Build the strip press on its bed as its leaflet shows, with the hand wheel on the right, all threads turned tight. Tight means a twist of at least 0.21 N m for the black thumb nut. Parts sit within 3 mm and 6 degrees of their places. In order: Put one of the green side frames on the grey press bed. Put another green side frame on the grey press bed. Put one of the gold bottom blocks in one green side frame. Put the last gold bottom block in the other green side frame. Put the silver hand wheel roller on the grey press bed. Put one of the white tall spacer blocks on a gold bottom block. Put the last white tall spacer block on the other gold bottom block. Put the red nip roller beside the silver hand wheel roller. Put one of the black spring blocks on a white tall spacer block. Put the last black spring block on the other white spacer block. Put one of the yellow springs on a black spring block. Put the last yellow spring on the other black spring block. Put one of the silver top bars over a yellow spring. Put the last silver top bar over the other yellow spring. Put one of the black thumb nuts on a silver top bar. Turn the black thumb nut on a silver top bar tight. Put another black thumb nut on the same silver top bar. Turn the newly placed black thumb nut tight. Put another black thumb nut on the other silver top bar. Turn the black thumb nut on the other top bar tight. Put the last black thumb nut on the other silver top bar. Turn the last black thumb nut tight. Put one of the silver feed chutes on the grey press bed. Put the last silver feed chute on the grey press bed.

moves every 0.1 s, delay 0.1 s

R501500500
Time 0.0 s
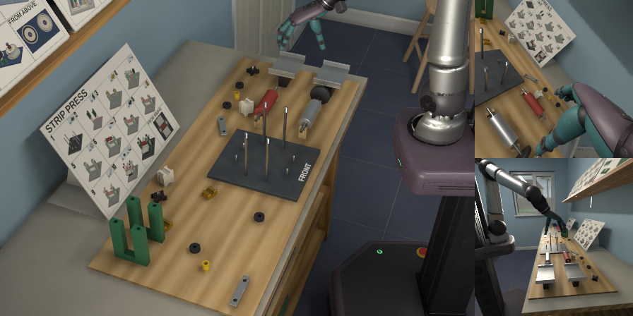C541 R547742656500600500400500503096t515488623i521606624m504606625r487607622l472604602e623651596

B501504497
B503513489
B507526478
B511538468
B514549459
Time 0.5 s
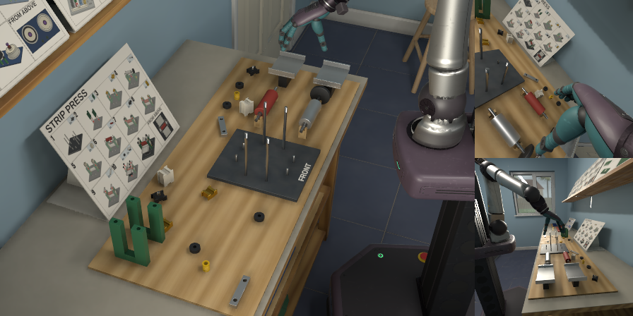C541 R548742653500600500400500507096t515488623i521606624m504606625r487607622l472604602e622651592

B517557452
B518562448
B519563446
B519562447
B518558450
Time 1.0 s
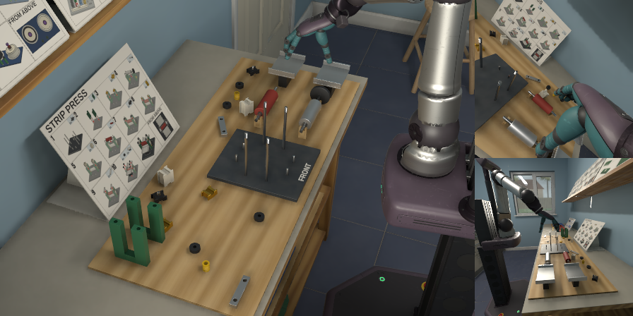C541 R550742638500600500404500526096t515488623i521606624m504606625r487607622l472604602e610651562

B515551456
B512542464
B509531473
B505519484
hold
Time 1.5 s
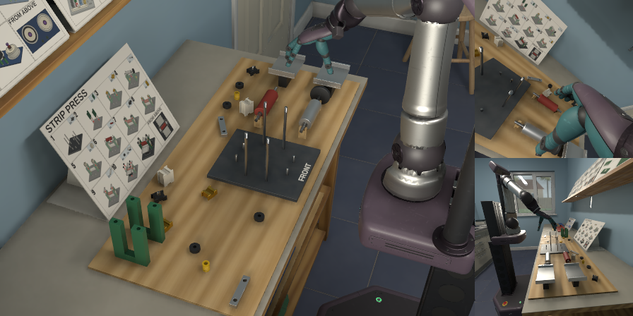C541 R550742629500600500407500537096t515488623i521606624m504606625r487607622l472604602e601651548

hold
hold
hold
hold
R500499499
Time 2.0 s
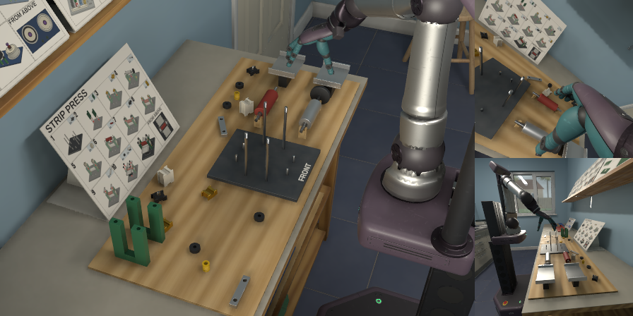C541 R550742629500600500407500538096t515488623i521606624m504606625r487607622l472604602e600651547

hold
hold
R495494494501500500500
R488489488502500499500
R475492474504500498500
R463499463506500498500
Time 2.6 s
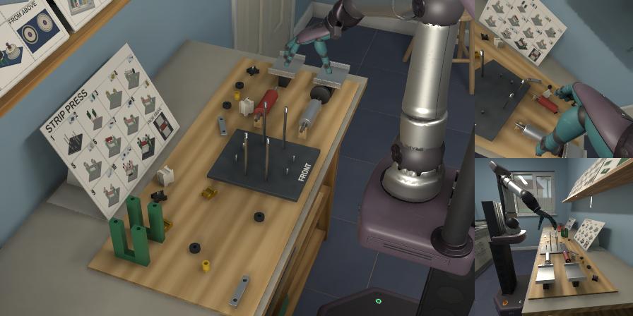C541 R547740626501600502407500538096t515488623i521606624m504606625r487607622l472604602e601651543

R455507454507500497500
R451509451508500497500
R450510450508500497500
R450509450508500497500
R451509451507500498500
